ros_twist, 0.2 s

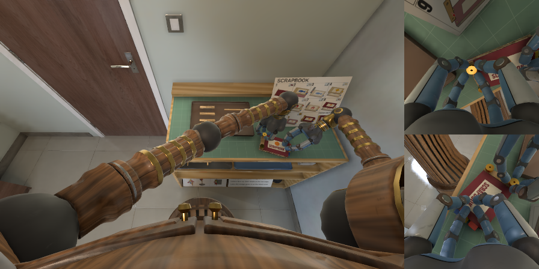R 473 -496 43, -26 72 -65, 82 -19 -54, 17, tips 0 -18 179, 18 -1 179, 0 18 179, -18 0 179. L 557 -392 45, 0 0 -100, 1 -100 0, 26, tips 0 22 179, 22 0 179, 0 -23 179, -23 0 179. Base. Camera 101 -7 848, 50 -1 -87, -3 -100 0

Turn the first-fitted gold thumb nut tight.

right_twist: {linear: {x: 0.000, y: 0.000, z: 0.000}, angular: {x: 0.00, y: 0.00, z: 0.00}}
right_gripper: {position: 0.027}
right_thumb: {thumb_x: 0.000, thumb_y: 0.000, thumb_z: 0.000}
right_index: {index_x: 0.000, index_y: 0.000, index_z: 0.000}
right_middle: {middle_x: 0.000, middle_y: 0.000, middle_z: 0.000}
right_ring: {ring_x: 0.000, ring_y: 0.000, ring_z: 0.000}
left_twist: {linear: {x: 0.000, y: 0.000, z: 0.000}, angular: {x: 0.00, y: 0.00, z: -0.34}}
left_gripper: {position: 0.006}
left_thumb: {thumb_x: 0.000, thumb_y: -0.016, thumb_z: 0.000}
left_index: {index_x: -0.018, index_y: 0.000, index_z: 0.002}
left_middle: {middle_x: 0.000, middle_y: 0.018, middle_z: 0.000}
left_ring: {ring_x: 0.015, ring_y: 0.000, ring_z: 0.000}
cmd_vel: {linear: {x: 0.000, y: 0.000}, angular: {z: 0.00}}
